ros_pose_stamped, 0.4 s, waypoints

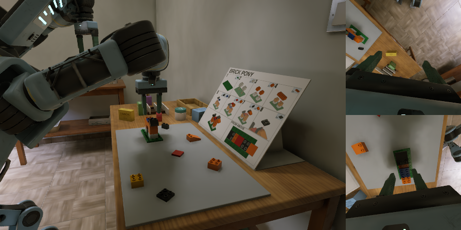R 524 -282 117, -1 0 -100, -88 48 1, 45. L 478 53 334, 0 0 -100, 0 100 0, 110. Base. Camera -32 -850 347, 73 61 -30, 64 -77 0
right_pose: {position: {x: 0.5237, y: -0.2821, z: 0.1166}, orientation: {x: 0.511, y: -0.860, z: -0.003, w: 0.003}}
right_gripper: {position: 0.0449}
left_pose: {position: {x: 0.4776, y: 0.0525, z: 0.3345}, orientation: {x: 0.000, y: 1.000, z: -0.001, w: 0.000}}
left_gripper: {position: 0.1100}
base: {forward: 0.0000, left: 0.0000, turn_left: 0.000}

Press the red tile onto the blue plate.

right_pose: {position: {x: 0.5025, y: -0.3507, z: 0.1152}, orientation: {x: 0.622, y: -0.783, z: -0.003, w: 0.002}}
left_pose: {position: {x: 0.4777, y: 0.0518, z: 0.3343}, orientation: {x: 0.000, y: 1.000, z: 0.000, w: 0.000}}
base: {forward: 0.0000, left: -0.0001, turn_left: 0.000}
